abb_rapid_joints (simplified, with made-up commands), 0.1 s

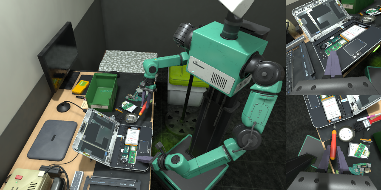R joints -47 2 36 129 -137 78 -46, 245 -271 91, 31 16 -94, 32 -94 -6, 20. L joints 26 19 -58 53 -63 33 -111, 476 -52 44, 28 -79 -54, -96 -23 -17, 0. Torso joints 831. Camera 821 357 963, -49 -55 -68, -75 66 1
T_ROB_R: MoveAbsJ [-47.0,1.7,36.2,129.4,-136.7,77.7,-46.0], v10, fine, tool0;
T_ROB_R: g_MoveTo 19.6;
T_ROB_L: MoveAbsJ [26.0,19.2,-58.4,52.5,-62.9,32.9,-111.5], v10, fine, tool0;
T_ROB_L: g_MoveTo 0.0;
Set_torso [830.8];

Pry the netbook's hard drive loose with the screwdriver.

T_ROB_R: MoveAbsJ [-43.1,7.8,32.4,130.9,-141.7,83.7,-26.1], v300, fine, tool0;
T_ROB_R: g_MoveTo 0.2;
T_ROB_L: MoveAbsJ [26.5,18.1,-59.5,49.7,-63.9,32.4,-111.4], v150, fine, tool0;
T_ROB_L: g_MoveTo 0.2;
Set_torso [829.8];
